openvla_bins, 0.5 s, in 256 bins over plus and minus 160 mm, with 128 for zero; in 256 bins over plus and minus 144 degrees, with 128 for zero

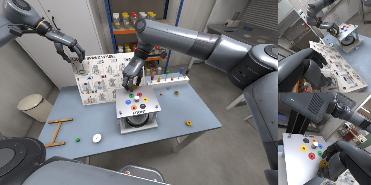R -25 -32 486, -5 70 71, -66 51 -55, 35, tips 17 21 123, 26 72 125, 6 72 125, -13 41 67. L -330 -169 501, 0 67 74, -99 13 -11, 40, tips 16 -18 123, 26 -75 125, 6 -75 125, -13 -40 67. Base. Head 10 48. Camera 540, 0 -67 -74

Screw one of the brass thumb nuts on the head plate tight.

129 128 130 128 98 96 93 128 128 128 128 128 128 128 128 128 128 128 128 128 128 128 128 128 128 107 128 128 128 128 128 128 128 128 128 128 128 128 128 128 128 128 128
